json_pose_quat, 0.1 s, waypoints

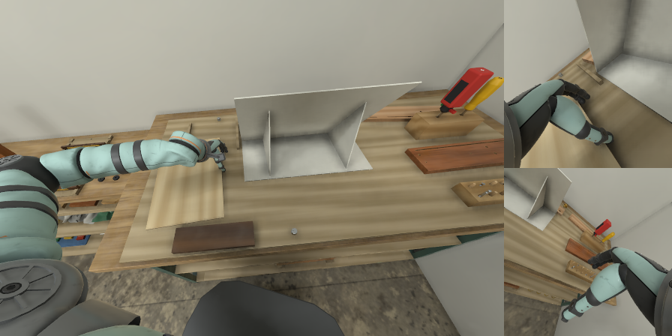R 350 -459 285, -1 0 -100, 100 0 -1, 81, tips 13 -10 103, 18 89 104, 3 90 105. L 519 240 26, 12 -22 -97, -97 -24 -7, 70, tips 17 2 105, 18 -80 105, 4 -81 105. Base. Head 15 42. Camera 161 20 480, 59 19 -78, 26 -97 -5
{"right": {"position": [0.350, -0.459, 0.285], "rotation": [0.003, -0.707, -0.707, 0.001], "gripper": 0.081, "thumb": [0.013, -0.010, 0.103], "index": [0.018, 0.089, 0.104], "middle": [0.003, 0.090, 0.105]}, "left": {"position": [0.519, 0.240, 0.026], "rotation": [0.049, 0.778, -0.615, 0.117], "gripper": 0.070, "thumb": [0.017, 0.002, 0.105], "index": [0.018, -0.080, 0.105], "middle": [0.004, -0.081, 0.105]}, "base": [0.000, 0.000, 0.000], "head": [0.262, 0.732]}

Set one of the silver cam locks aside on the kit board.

{"right": {"position": [0.350, -0.458, 0.286], "rotation": [0.001, -0.707, -0.707, 0.000]}, "left": {"position": [0.509, 0.270, 0.024], "rotation": [0.051, 0.770, -0.626, 0.115], "gripper": 0.069, "thumb": [0.011, 0.002, 0.104]}, "base": [0.000, 0.000, -0.001], "head": [0.251, 0.734]}
